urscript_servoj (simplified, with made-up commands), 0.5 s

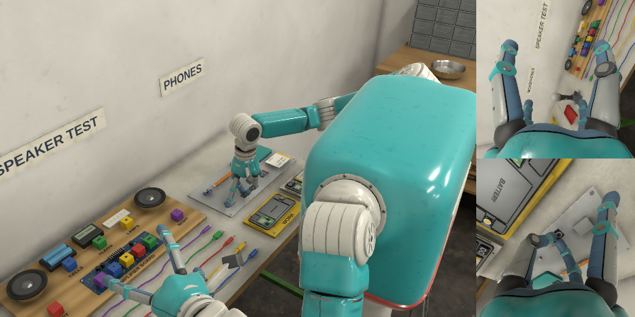R joints 48 28 -52 98 54 -101 71, 426 -126 34, 2 -1 -100, 99 -11 2, 3, tips 0 -7 124, 83 0 119, 0 9 123, -87 0 116. L joints -14 34 81 138 -71 93 -129, 231 468 349, 87 -38 -30, -48 -80 -38, 126, tips 0 73 123, 73 0 123, 0 -73 123, -73 0 123. Torso joints 493. Base. Camera -139 823 902, 43 -70 -56, -86 -52 -2
right: servoj([0.8310, 0.4878, -0.9061, 1.7075, 0.9374, -1.7559, 1.2314])
right: rq_move(250)
right: set_thumb([0.000, -0.007, 0.124])
right: set_index([0.083, 0.000, 0.119])
right: set_middle([0.000, 0.009, 0.123])
right: set_ring([-0.087, 0.000, 0.116])
left: servoj([-0.2473, 0.5851, 1.4144, 2.4108, -1.2386, 1.6152, -2.2531])
left: rq_move(0)
left: set_thumb([0.000, 0.073, 0.123])
left: set_index([0.073, 0.000, 0.123])
left: set_middle([0.000, -0.073, 0.123])
left: set_ring([-0.073, 0.000, 0.123])
set_torso([0.493])
set_base([0.000, 0.000, 0.0000])

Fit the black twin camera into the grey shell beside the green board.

right: servoj([0.8968, 0.4226, -1.0866, 1.8373, 0.9801, -1.7394, 1.4986])
right: rq_move(255)
right: set_thumb([0.000, -0.001, 0.120])
right: set_index([0.087, 0.000, 0.115])
right: set_middle([0.000, 0.001, 0.119])
left: servoj([-0.2474, 0.5813, 1.4127, 2.4122, -1.2405, 1.6157, -2.2559])
set_torso([0.494])
set_base([0.000, 0.000, -0.0001])
